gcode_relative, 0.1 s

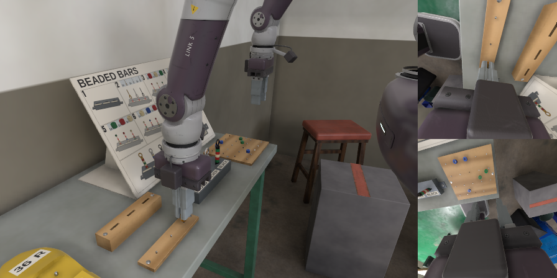R 453 -275 160, 0 0 -100, -1 -100 0, 40. L 454 160 38, 1 0 -100, 100 -2 1, 3. Base. Camera 206 540 389, 42 -82 -40, -89 -46 1

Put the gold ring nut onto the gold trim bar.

T2 G91 G1 X-0.2 Y-0.2 Z8.8 A0.0 B0.0 C0.0 S0.0
